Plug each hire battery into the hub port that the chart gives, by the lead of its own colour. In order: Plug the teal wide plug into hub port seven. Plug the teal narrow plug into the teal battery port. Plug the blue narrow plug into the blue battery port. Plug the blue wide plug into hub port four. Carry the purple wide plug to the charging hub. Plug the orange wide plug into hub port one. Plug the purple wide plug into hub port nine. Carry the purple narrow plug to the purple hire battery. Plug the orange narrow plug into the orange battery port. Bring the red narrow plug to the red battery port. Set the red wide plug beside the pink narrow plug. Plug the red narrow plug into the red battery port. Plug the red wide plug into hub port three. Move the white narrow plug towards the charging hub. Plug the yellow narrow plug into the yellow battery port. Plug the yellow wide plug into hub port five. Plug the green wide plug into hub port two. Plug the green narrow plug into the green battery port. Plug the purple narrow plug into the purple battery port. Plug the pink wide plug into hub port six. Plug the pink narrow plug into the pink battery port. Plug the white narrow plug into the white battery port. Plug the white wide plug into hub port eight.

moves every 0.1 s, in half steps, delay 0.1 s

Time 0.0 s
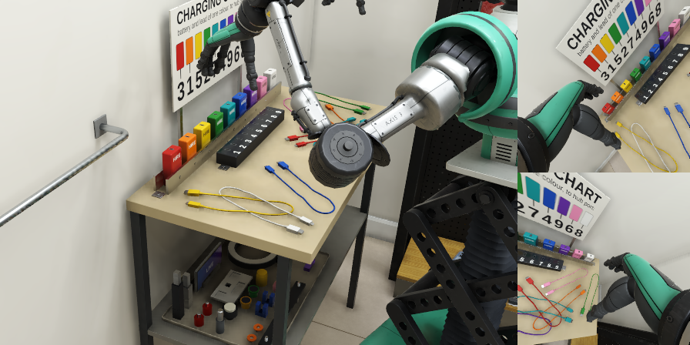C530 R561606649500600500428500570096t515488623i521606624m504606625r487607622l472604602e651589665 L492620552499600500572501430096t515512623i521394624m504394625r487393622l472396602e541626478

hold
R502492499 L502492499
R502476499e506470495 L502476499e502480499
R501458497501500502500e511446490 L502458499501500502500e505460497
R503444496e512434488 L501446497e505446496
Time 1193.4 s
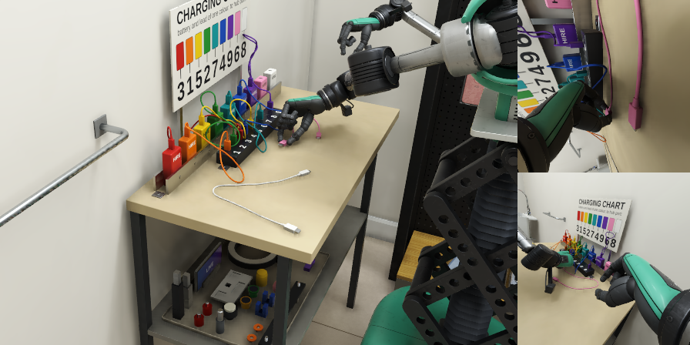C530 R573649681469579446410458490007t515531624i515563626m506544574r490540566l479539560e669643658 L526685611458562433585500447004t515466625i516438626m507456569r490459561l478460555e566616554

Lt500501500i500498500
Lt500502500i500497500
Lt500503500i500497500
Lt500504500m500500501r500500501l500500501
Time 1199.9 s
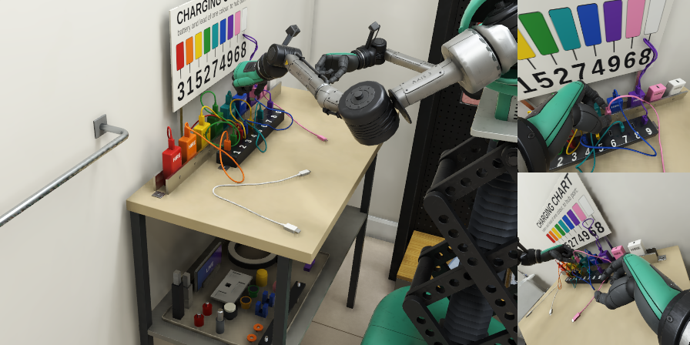C530 R555662663463530412407494537014t515526624i516567626m506544574r490540566l479539560e659651643 L502657624510585552592512463003t515466624i516439626m506455562r490457556l478458551e558622513

R491508489488504497500
R496504495495502498500
hold
hold
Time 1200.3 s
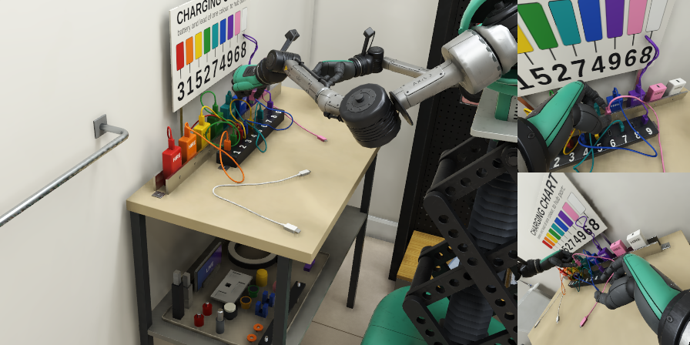C530 R552664660460521411409501541014t515526624i516567626m506544574r490540566l479539560e658651640 L502659624510584554592512464003t515466624i516439626m506455562r490457556l478458551e559623513

hold
hold
L498510501504498500500
L496524500510498502500i501511496
L496534500510500502500
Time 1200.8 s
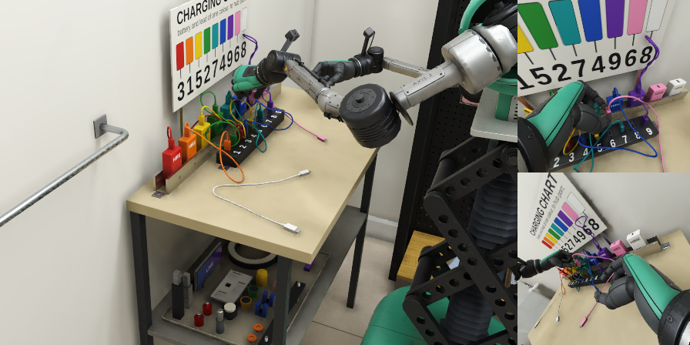C530 R552665660460522411409501541014t515526624i516567626m506544574r490540566l479539560e658651640 L502659624509583554592513464003t515466624i516439626m506455562r490457556l478458551e559623513

L497534499t502490497i501510497
L502532499t501490497i502511496
L504528498
L511522495e504506494
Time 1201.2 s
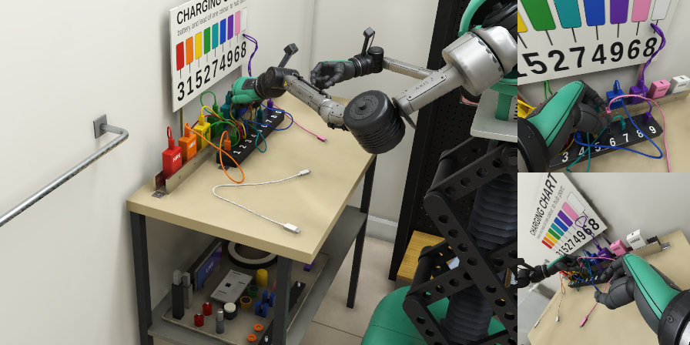C530 R552665660460522411409501541014t515526624i516567626m506544574r490540566l479539560e658651640 L501666624509581558592515465004t515466624i516440625m506455562r490457556l478458551e562626513

L516516493
L516510493
L515508494t502489497i502512497
L509504496t502486496i502514496
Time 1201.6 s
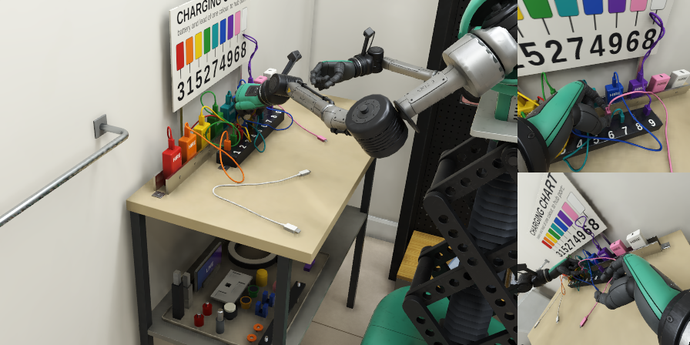C530 R552665660460522411409501541014t515526624i516567626m506544574r490540566l479539560e658652640 L504670623509581558592515465004t514466624i516440625m506454562r490457556l478458551e563628511

Lt502484495i502516494
Lt502485496i502515495
Lt502489497i502511496
hold
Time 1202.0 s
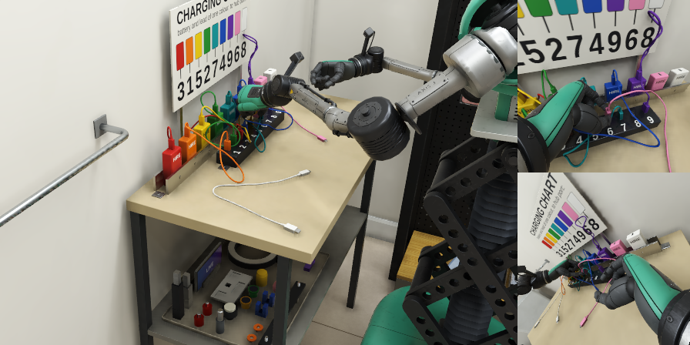C530 R552665660460522411409501541014t515526624i516567626m506544574r490540566l479539560e658652640 L505671622509581558592515465004t514466624i516441625m506454562r490457556l478458551e563628511

hold
L497508499501502493500i502512496
L495516498501504487500
L497512497502504488500
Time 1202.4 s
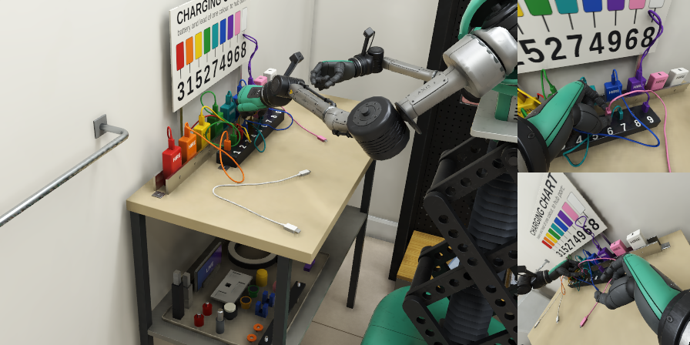C530 R552664660460522411409501541014t515526624i516567626m506544574r490540566l479539560e658652640 L505671622510581558592514464004t515466624i516440625m506454562r490457556l478458551e563628511

hold
L500502500499500498500t502485495i502514495
L500502500t502483494i502517494
Lt502480493i502519493
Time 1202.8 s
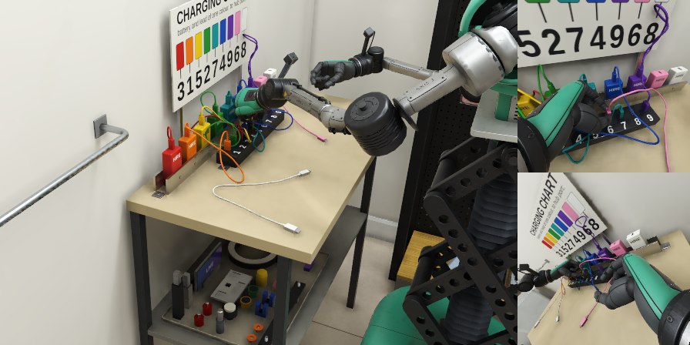C530 R552665660460522411409501541014t515526624i516567626m506544574r490540566l479539560e658652640 L504672622516580558592509463004t515466624i516440625m506454562r490457556l478458551e561626512

Lt503478492i503522491
Lt503476491i504524490
Lt504475490i505525489
Lt504474490
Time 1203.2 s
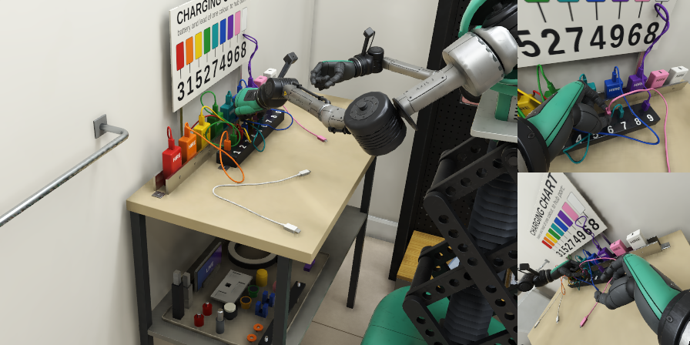C530 R552665660460522411409501541014t515526624i516567626m506544574r490540566l479539560e658652640 L504672622516580558592509463003t514466624i516441625m506454562r490457556l478458551e561626512

L502504499t505474489i503526488
L502506499t505473489
L502508499
L502510499
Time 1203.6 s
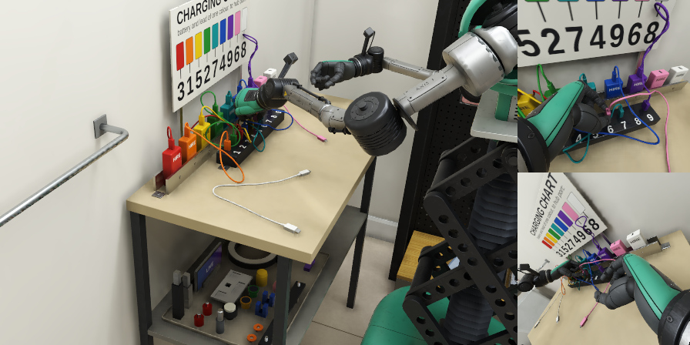C530 R552664660460522411409501541014t515526624i516567626m506544574r490540566l479539560e658652640 L505673622516580558592509463003t513466624i516441625m506454562r490457556l478458551e562626512

L502510499
L502512499
L502514499
L502514499
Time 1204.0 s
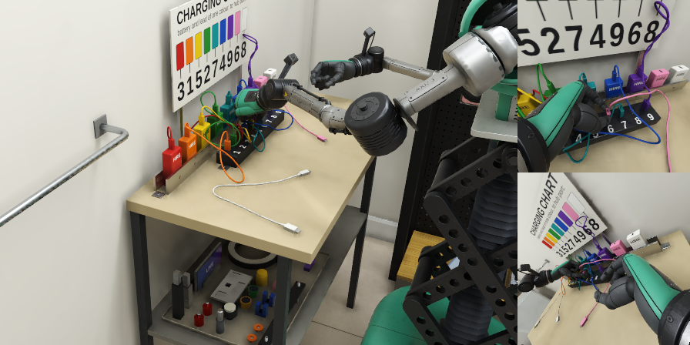C530 R553664660460522411409501541014t515526624i516567626m506544574r490540566l479539560e658652640 L505673622515580557592509463003t512466624i516441625m506454562r490457556l478458551e562626512

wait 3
L502514499
hold
hold
L500508500t505475490i504524489
L500502500t505476491i504523490
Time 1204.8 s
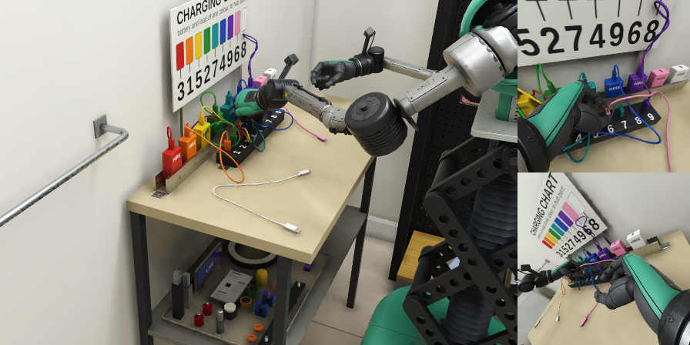C530 R553664660460522411409501541014t515526624i516567626m506544574r490540566l479539560e658652640 L505673622515581557592510463003t512466624i516441625m506454562r490457556l478458551e562627512

L500498500t505477492i503522491
L500496500
L500496500t506479492i498520491
Lt508481493i494518492
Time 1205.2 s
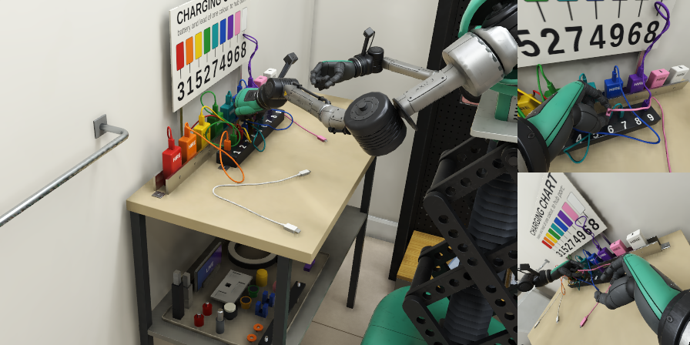C530 R552665660460522411409501541014t515526624i516567626m506544574r490540566l479539560e658652640 L504673622515581557592509463000t509463623i526444625m506454562r490457556l478458551e562626512

Lt509488496i493512495
Lt509494499i495508497
Lt509492499i497510497
Lt507490498
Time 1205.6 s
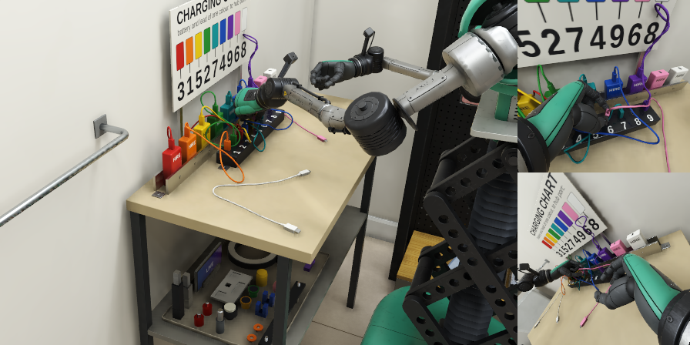C530 R552664660460522411409501541014t515526624i516567626m506544574r490540566l479539560e658652640 L504672622516580558592509463002t509465624i518441626m506454562r490457556l478458551e562626512

hold
hold
hold
L500498500499494494500
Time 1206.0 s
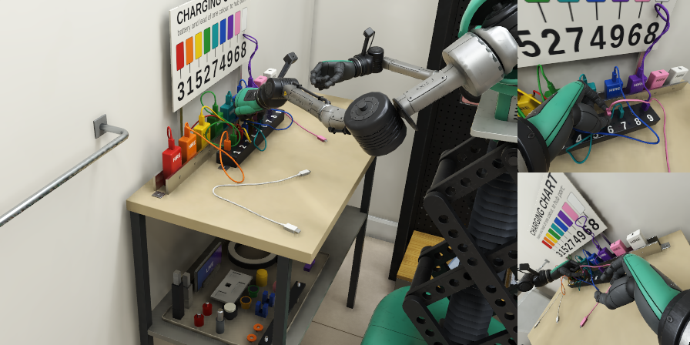C530 R552664660460522411409501541014t515526624i516567626m506544574r490540566l479539560e658652640 L504672622516580558592509463004t513466625i516441626m506454562r490457556l478458551e562626512

L498498501498486486500
L499500503497484484500
L501500502499488487500
L500502500499492492500
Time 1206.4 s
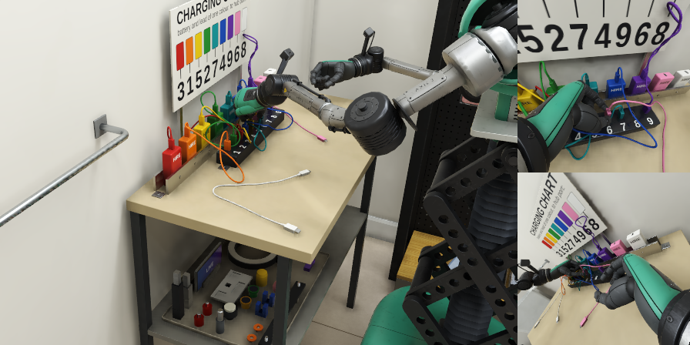C530 R552665660460522411409501541014t515526624i516567626m506544574r490540566l479539560e658652640 L504672622518580558595501470004t513467625i516441626m506454562r490457556l478458551e562627513

Lt503487496i502513496
Lt503485496i502515495
Lt504483495i503517494
L503500501t504481494i504519493
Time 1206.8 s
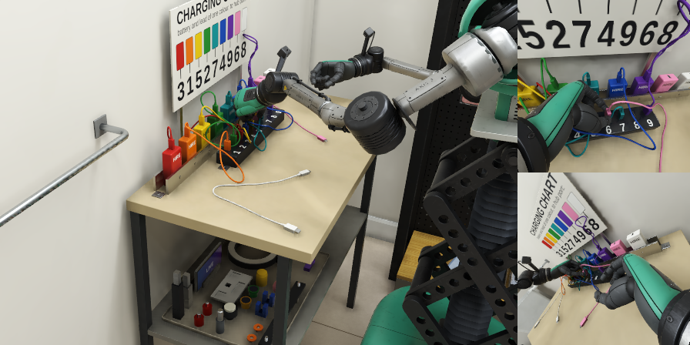C530 R552665660460522411409501541014t515526624i516567626m506544574r490540566l479539560e658652640 L504672622518579558596497473004t513466625i516441626m506454562r490457556l478458551e562627514

Lt504479493i504521492
Lt504477492i503522491
hold
hold
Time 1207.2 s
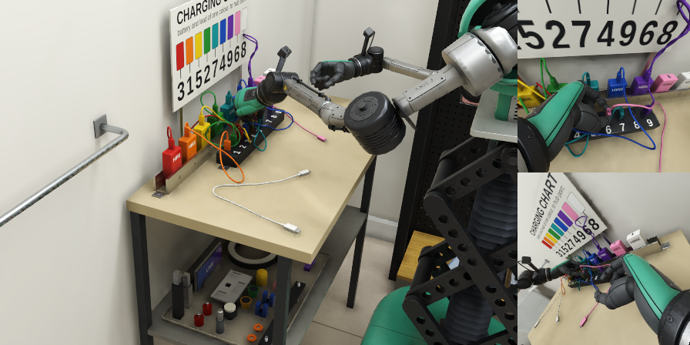C530 R552665660460522411409501541014t515526624i516567626m506544574r490540566l479539560e658652640 L504672622518580558596497473002t512465625i520442626m506454562r490457556l478458551e562627514

hold
hold
L500494500
L498488501
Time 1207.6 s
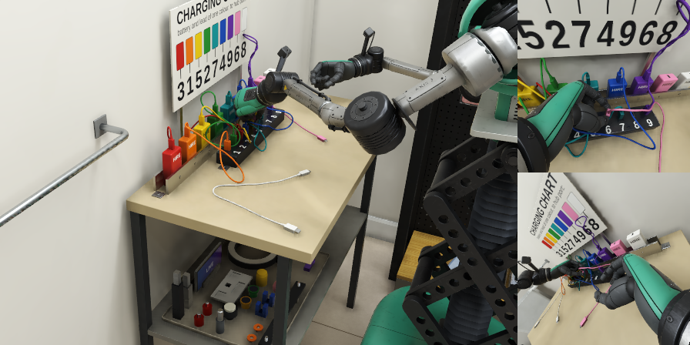C530 R552665660460522411409501541014t515526624i516567626m506544574r490540566l479539560e658652640 L504672622519579558596497473000t509463624i522442626m506454562r490457556l478458551e562627514

L497476503
L495464504t508484495i497517493
L495456504t508490497i496512496e486482497
L497452503t507491498i496510497
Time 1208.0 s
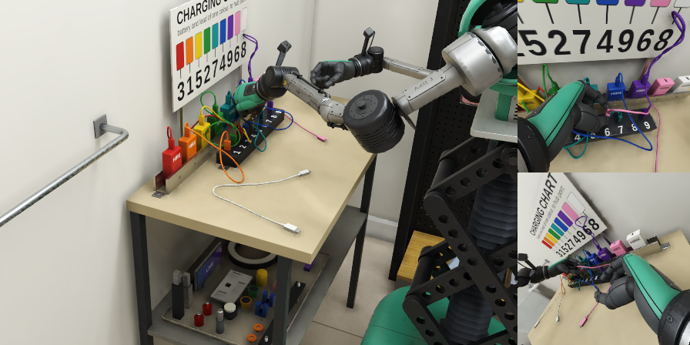C530 R552665660460522411409501541014t515526624i516567626m506544574r490540566l479539560e658652640 L504668623518579558596497473000t508464624i521442626m506454562r490457556l478458551e561626514

L504452500500502500500
L514454498500504500500t503489497i501512496m500501501
L534468492500506500500r500500501
L551484487500508500500
